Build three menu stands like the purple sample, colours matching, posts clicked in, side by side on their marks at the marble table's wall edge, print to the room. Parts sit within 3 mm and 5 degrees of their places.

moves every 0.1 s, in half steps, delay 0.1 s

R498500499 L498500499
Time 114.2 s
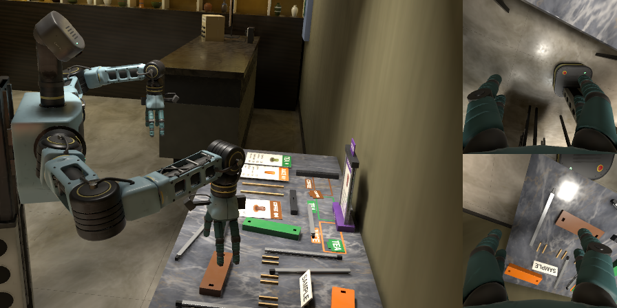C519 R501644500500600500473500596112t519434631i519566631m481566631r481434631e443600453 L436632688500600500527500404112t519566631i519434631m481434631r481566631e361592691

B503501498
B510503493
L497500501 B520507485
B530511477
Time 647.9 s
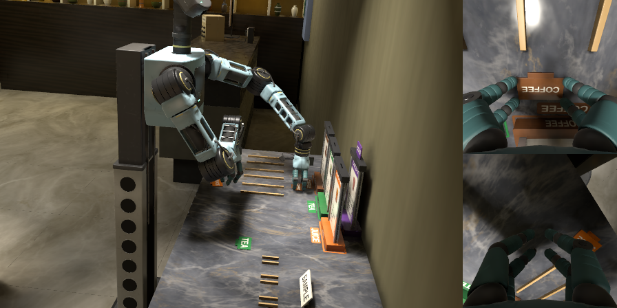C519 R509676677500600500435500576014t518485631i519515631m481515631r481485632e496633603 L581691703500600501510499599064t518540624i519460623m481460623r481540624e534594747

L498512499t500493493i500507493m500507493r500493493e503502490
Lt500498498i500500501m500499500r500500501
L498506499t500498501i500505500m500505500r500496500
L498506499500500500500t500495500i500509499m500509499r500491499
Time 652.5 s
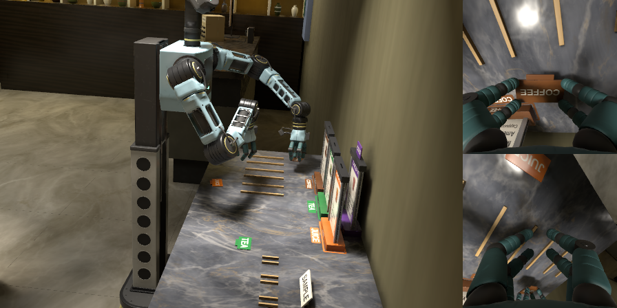C519 R528661718499595531451472583019t518482631i519518631m481518631r481482632e498631634 L584677750501598479544519588057t518537620i519464619m481464619r481537620e535588810

R602386429541534514500 L471434461460564482500
R601384431538536514500 L466428454461564480500
R599382434539540517500 L461422446461564476500
R597380438539546520500 L456418439462562474500
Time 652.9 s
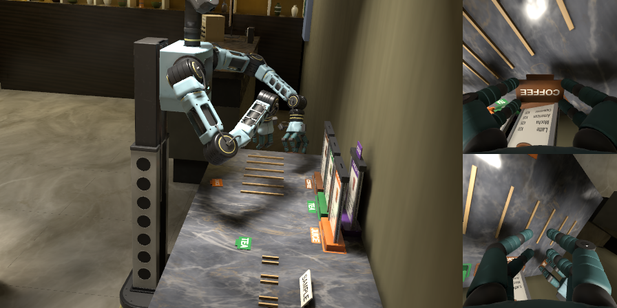C519 R543644708500586551470452582019t518482631i519518631m481518631r481482632e499627626 L579666743499591459572529563057t518537620i519464619m481464619r481537620e530587816

R592384442539548524500e517486494 L450416433464562470500
R577402454536546522500 L447416427465562469500
R558426466529540521500 L444416420466562467500
R535452478521532516500 L440420418467560465500
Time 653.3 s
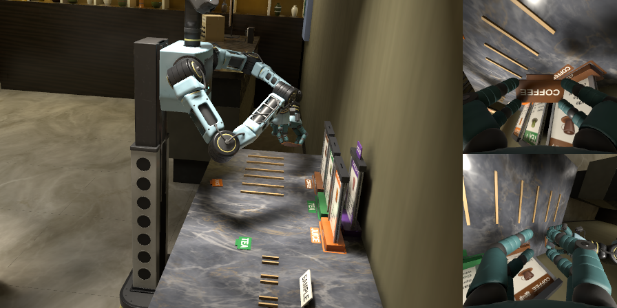C519 R557628701504575566496434575019t518482631i519518631m481518631r481482632e501625625 L572653732497582443593524529057t518537620i519464619m481464619r481537620e526586820

R520470486515522511500 L440426418470558463500
R509484492508514507500 L448442429474550465500
R504492497505508503500 L460458445478542469500
R501496498 L474474465485530478500
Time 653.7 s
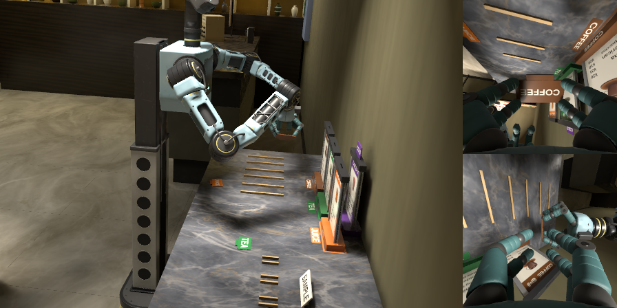C519 R559624699507571570507430571019t518482631i519518631m481518631r481482632e501626625 L564643720494574433600507499057t518537620i519464619m481464619r481537620e526587820

L484486480490520485500
L492492491493512492500e505496496
Le504494497
L497498498
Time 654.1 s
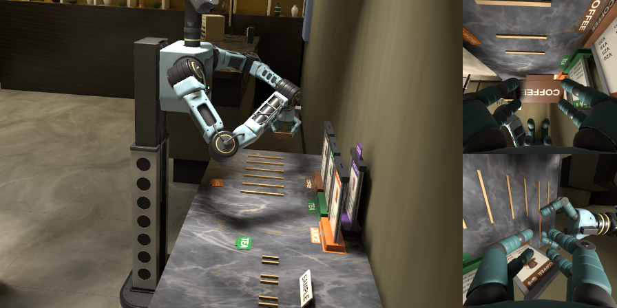C519 R560624699508571570508429570019t518482631i519518631m481518631r481482632e501626625 L562641718492571430599501490057t518537620i519464619m481464619r481537620e526586820

hold
hold
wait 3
R501522523
R503546548499500502500
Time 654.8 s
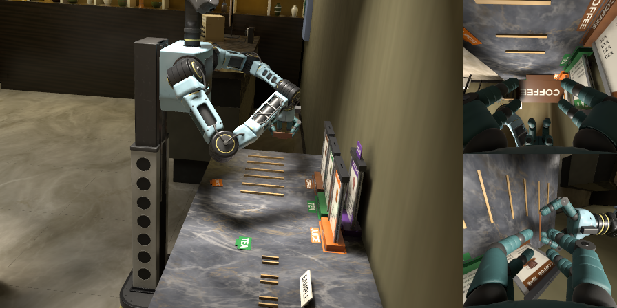C519 R560624699508571570508429570019t518482631i519518631m481518631r481482632e501626626 L562641718492571430599501489057t518537620i519464619m481464619r481537620e526586820

R505568569
R504572574
R502558561
R500540541500502500500
